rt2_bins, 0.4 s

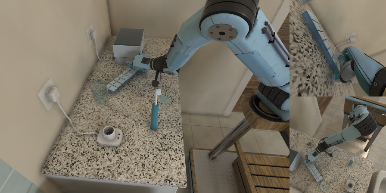R 805 -303 25, 35 -53 -77, 89 -8 46, 21, tips 16 21 107, 17 72 107, 6 43 74, -10 40 66, -22 39 59. Camera 698 429 563, 5 -70 -71, -100 -9 1

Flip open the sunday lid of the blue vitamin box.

0 134 124 123 132 134 128 197 128 128 128 128 128 128 128 128 128 128 128 128 128 128 128
